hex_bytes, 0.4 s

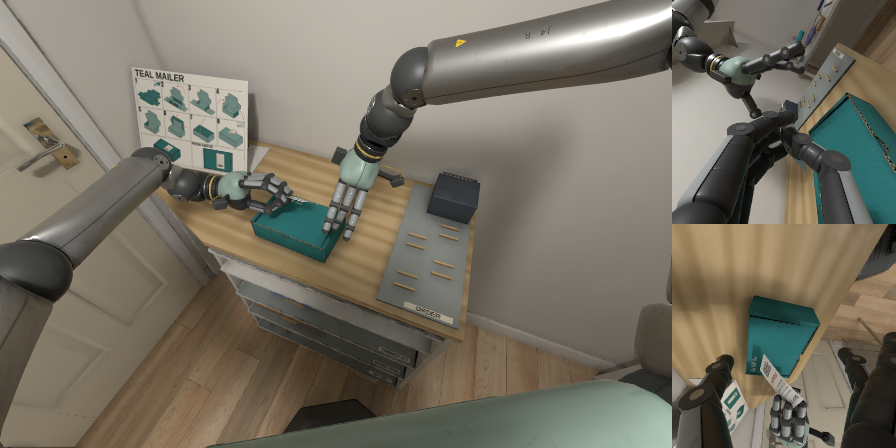R 9 443 438, -35 94 4, -11 0 -99, 122, tips 0 -69 146, 23 103 129, 0 71 147, -23 101 131. L -121 439 451, 99 8 -8, -10 94 -32, 0, tips 0 7 145, 23 3 144, 0 -7 147, -23 0 146. Base. Head -8 50. Camera 608, 0 77 64, 100 0 0

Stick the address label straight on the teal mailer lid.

7E481E83F7FC8E67AB0008007E27FA80080080080080C7FA8008008007FF8308117B580F7C6FFF800800800800800800800800800800800800800800800800800
